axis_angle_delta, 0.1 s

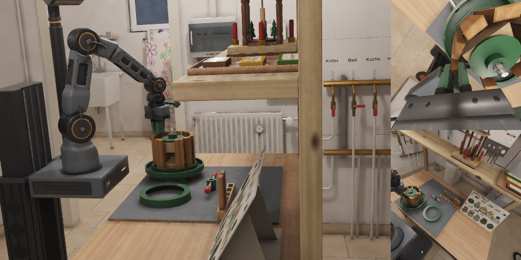R 307 231 197, 0 0 -100, 87 -50 0, 13. Base. Camera 875 -1728 657, -20 95 -22, 98 19 -6

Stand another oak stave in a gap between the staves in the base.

position: 0.0 0.0 -1.0; gripper: 0.7
base: 0.0 0.0 0.0
